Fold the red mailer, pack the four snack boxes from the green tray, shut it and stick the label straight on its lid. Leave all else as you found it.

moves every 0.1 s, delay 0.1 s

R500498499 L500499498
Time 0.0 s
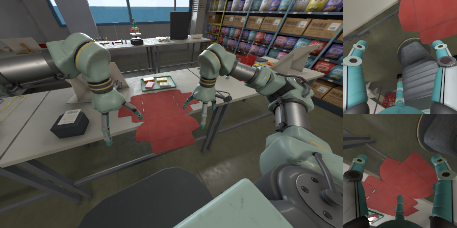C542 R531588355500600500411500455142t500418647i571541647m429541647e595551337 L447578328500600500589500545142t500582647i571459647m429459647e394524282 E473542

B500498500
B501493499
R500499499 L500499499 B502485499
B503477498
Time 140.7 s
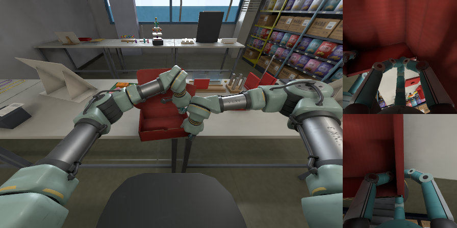C543 R521620348497597525592512462007t500488644i511505644m491503644e589545321 L515603377523593528444489582000t500507647i500497643m490497648e440562329 E500542

L502501498t500489494i491508494m518508489
L499508498t500488493i490509493m519509488
R499499498 L498512498t500489494i491508494m518508489
L497517499t500487493i490508493m519508488
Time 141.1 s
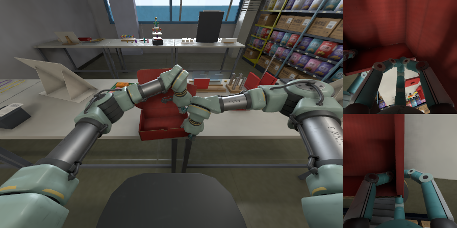C543 R521620348498597525591512461007t500488644i511505644m491503644e589545320 L516603376523593528444488582000t500507647i500497644m490498648e441561328 E500542

L497521499i490508493m520508487
L497522499
L497521499m521508488
L498516500
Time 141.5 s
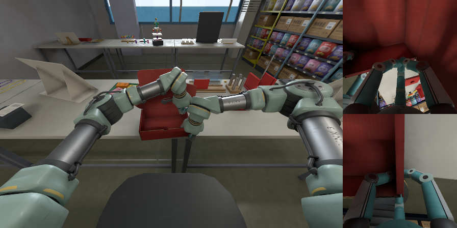C542 R521620349498597526591512461007t500488644i511505645m491503644e589546322 L516604377524592531445487582000t500507647i499497643m489498648e440563329 E500542

L499510500i491509494
L500504500
R499499501500500500500 L501499501
R497499508500504500500 L503499509498504501500
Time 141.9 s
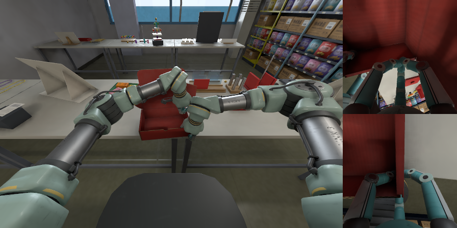C542 R521620348498597526591512462007t500488644i511505645m491503644e589546321 L516603377524593529445488582000t500507647i499497643m490498648e440562329 E500542

R494499517501508500500 L504499519499508501500
R492499523501511500500 L505499525500511500500m520508488
R491499524501512500500t500507496i495495497m503496498 L503499525500511500500t500491495i495506497m515505492
R494499516t500502499i498498499m501499499 L502500517500508500500t500493497i498504499m512503494
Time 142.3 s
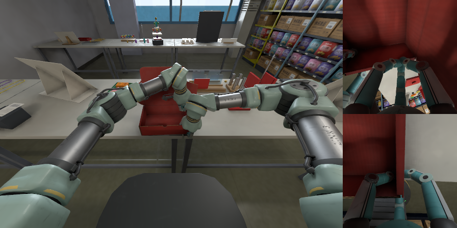C543 R520620353500597526588512454007t500488644i511505644m491503644e586546322 L517603382525593526451489587000t500507647i500497644m490498648e444560329 E500542

Rt500499500i501500500m499500500
R499499501t500498500i502501500m498501500 L500500501
Rt500497500i503502500m497501500
R499499499500500500500t500496500i504502500m496502500
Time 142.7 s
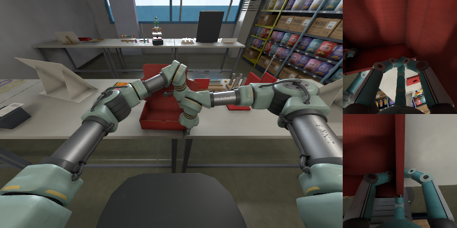C543 R519620357502597526585512448010t500486645i512506645m489504644e583546323 L518603386527593524458489590000t500508648i500497644m490498648e448559328 E500542

Rt500491501i507504501m491506501
Rt500489502i506504502m492507502
Rt500493501i505504501m494506502
Rt500498501
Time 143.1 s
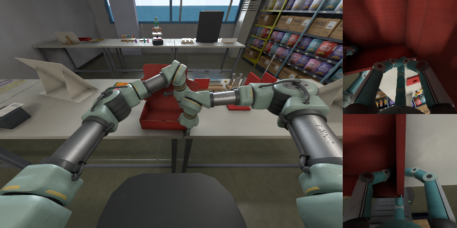C543 R518620357502597525585512448027t500477646i518510646m482509645e583546323 L518603386527593524458489590000t500508648i500497644m490498648e448559328 E500542

Ri502502500m497503501
hold
R500498500m497503501
hold
Rm497502502
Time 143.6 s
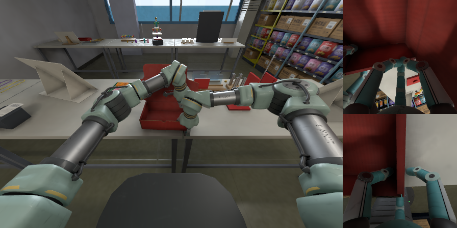C543 R518620357502597526585512448033t500475646i522513646m479512646e583546323 L518603386527593524458489590000t500508648i500497644m490498648e448559329 E500542

hold
hold
R500499499m497502501
hold
hold
R499498499
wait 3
R500499499
Rm500500501
hold
R501499498m500499500
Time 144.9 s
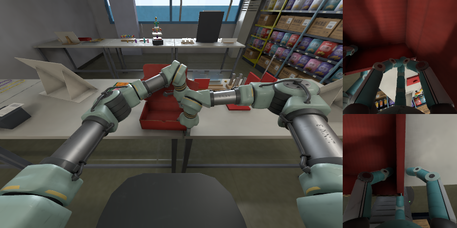C543 R519619357502597526585512448035t500475646i522513646m477513647e583546323 L518603386527593524458489590000t500508648i500497644m490498648e448559329 E500542

hold
hold
Rm501500499
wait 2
R499492497 L501494499500502500500t500497497i502502500m508501495
R499485495 L503488499500503500500t500516501i519492504m491491500
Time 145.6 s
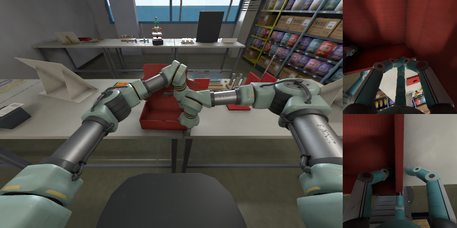C543 R519620357502597526585512448034t500475646i522513646m478512646e583546323 L518603386527593524458489590000t500508648i500497644m490498648e448559328 E500542

R499479494 L505482499500503500500t500534501i537482504m473481500
R499477493t500495500i504502500m496503500 L503480497500503500500t500536500i539479502m466478500
R500473493t500487500i512507500m488507500 L492482493t500525498i527485499
R501469494t500476499i518510500m482510500 L480485489t500519497
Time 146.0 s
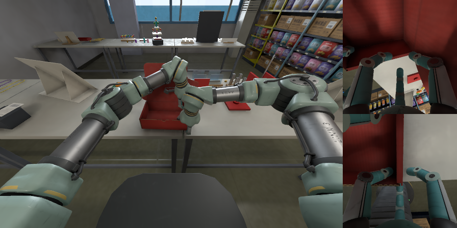C543 R519614355502597526585512448036t500473647i522513646m478513646e584542322 L519598386527593523461489591056t500537649i531482649m469482649e450555328 E500542

R501467495t500472498i518510500m482510500 L471488487t500514497i505497499
R501467495t500486499 L469488486t500505499m498499499
R504470493500502500500t500498500 L469488486t500497501
R508474491499503501500i503502500m497502500 L470488485
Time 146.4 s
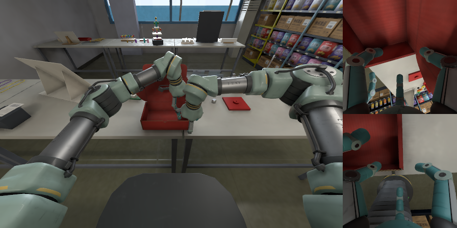C543 R519603354502597526585512448084t500445645i541524646m459524647e585534320 L511594383527593523462489592089t500556645i544475647m456475647e439554329 E500542

R514481486497506501500 L469488484t500497501
R520488483496508501500t500501501e509496494 L468489481499501501500e468500495
R524492480495509501500e521497489 L462492473498503503500
R525493480495510502500 L458495465497504505500
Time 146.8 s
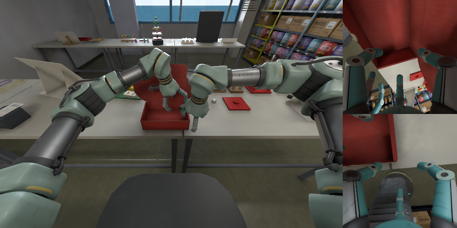C543 R524596349502597523581512443086t500448646i544525646m456525647e590530317 L500590377527593523462489592086t500551647i544475647m456474647e426553327 E500543

R525493480495510502500 L454498460496505507500
R524492480495510501500 L453497458495505507500
R525492480495509501500 L453497458495506507500
R525493480495510501500 L453497458495506507500
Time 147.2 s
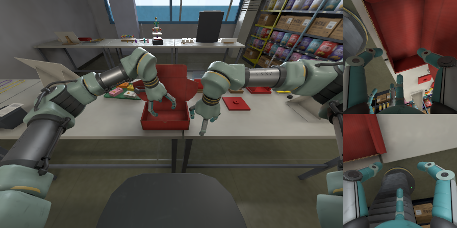C543 R533594342502599517573510432086t500449647i544525646m456525647e599529312 L484589364522596518468490594086t500551647i544475647m456474647e411551323 E500542

R525493480495510501500 L453497459495506507500
R525493480495510501500 L453498459494505507500
R525492480495510501500 L454498458494505507500
R525492480495510501500 L454497458495505508500
